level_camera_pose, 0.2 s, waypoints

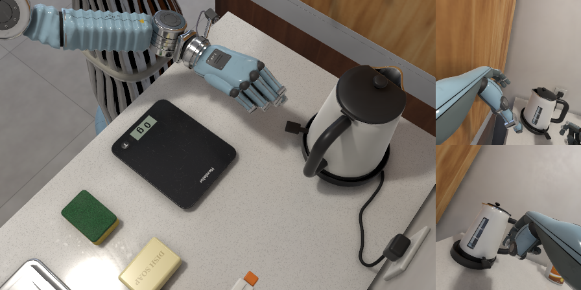R 105 743 471, 57 79 -21, 58 -57 -58, 0, tips 23 81 83, 19 90 128, 7 69 82, -10 63 72, -22 61 63. L 182 576 721, -12 63 -77, -96 12 24, 108, tips 16 -23 126, 25 -155 127, 7 -155 127, -11 -156 122, -28 -156 103. Camera 874, -1 89 45, 100 1 0
R526686368557579479558443442000t500500500i500500500m500500500r500500500l500500500 L546644430488563423404512524108t500500500i500500500m500500500r500500500l500500500

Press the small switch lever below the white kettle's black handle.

R530691367556579476563440450000
